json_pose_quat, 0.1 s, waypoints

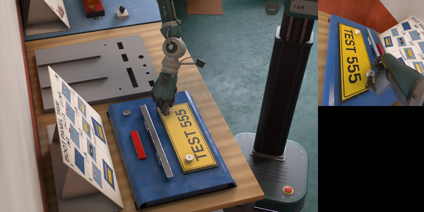R 382 -395 63, 3 5 -100, 99 -13 3, 11, tips 16 29 107, 17 64 109, 7 45 63, -10 43 56, -22 42 50. Base. Camera 1623 -112 1271, -71 -18 -68, -26 97 1
{"arm": {"position": [0.382, -0.395, 0.063], "rotation": [0.009, -0.751, -0.659, -0.030], "gripper": 0.011, "thumb": [0.016, 0.029, 0.107], "index": [0.017, 0.064, 0.109], "middle": [0.007, 0.045, 0.063], "ring": [-0.010, 0.043, 0.056], "little": [-0.022, 0.042, 0.050]}, "base": [0.000, 0.000, 0.000]}

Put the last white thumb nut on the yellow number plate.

{"arm": {"position": [0.382, -0.395, 0.060], "gripper": 0.000, "thumb": [0.016, 0.033, 0.105], "index": [0.019, 0.056, 0.105], "ring": [-0.011, 0.044, 0.055], "little": [-0.021, 0.041, 0.051]}}
